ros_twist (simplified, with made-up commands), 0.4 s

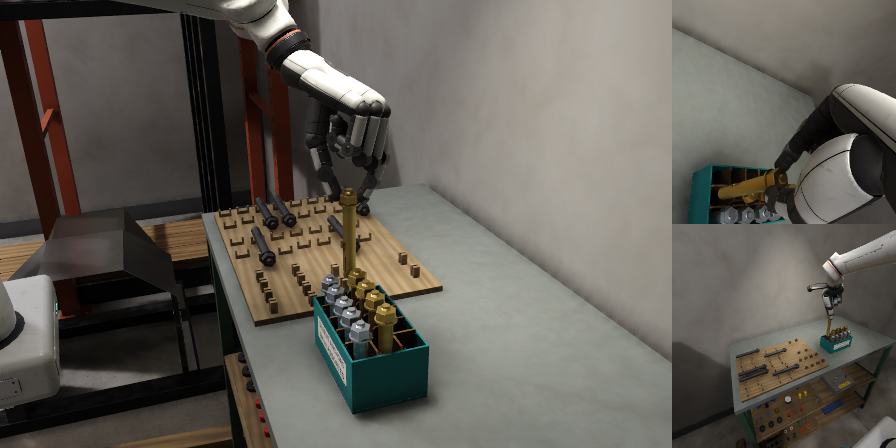R 619 -231 251, -11 -18 -98, 82 -58 2, 8, tips 21 46 176, 22 86 178, 9 64 89, -14 61 79, -31 60 72. Base. Camera 284 -982 553, 35 85 -40, 92 -39 -3

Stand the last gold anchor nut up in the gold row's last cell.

twist: {linear: {x: -0.007, y: -0.010, z: -0.048}, angular: {x: -0.03, y: 0.00, z: 0.00}}
gripper: {position: 0.000}
thumb: {thumb_x: 0.000, thumb_y: 0.000, thumb_z: 0.000}
index: {index_x: 0.000, index_y: 0.000, index_z: 0.000}
middle: {middle_x: 0.000, middle_y: 0.000, middle_z: 0.000}
ring: {ring_x: 0.000, ring_y: 0.000, ring_z: 0.000}
little: {little_x: 0.000, little_y: 0.000, little_z: 0.000}
cmd_vel: {linear: {x: 0.000, y: 0.000}, angular: {z: 0.000}}
